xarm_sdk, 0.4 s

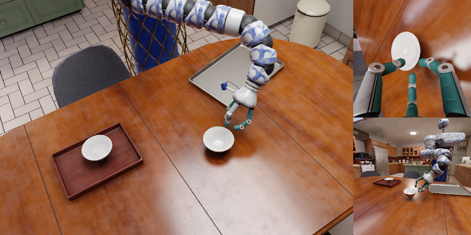R 886 -159 85, 14 -64 -75, -17 73 -66, 34, tips 0 -25 146, 21 13 146, -21 13 146. Camera 1448 -650 1027, -58 27 -77, 51 86 -7
arm.set_servo_cartesian([885.7, -158.8, 85.3, -138.7, -0.1, -167.3])
arm.set_gripper_position(203)
arm.move_thumb(0.0, -25.3, 146.4)
arm.move_index(21.4, 12.5, 146.4)
arm.move_middle(-21.4, 12.9, 146.3)

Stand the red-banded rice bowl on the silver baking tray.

arm.set_servo_cartesian([891.3, -176.0, 34.0, -138.5, 0.1, -167.1])
arm.set_gripper_position(133)
arm.move_thumb(0.0, -17.9, 146.4)
arm.move_index(15.9, 9.2, 146.4)
arm.move_middle(-16.3, 9.7, 146.3)
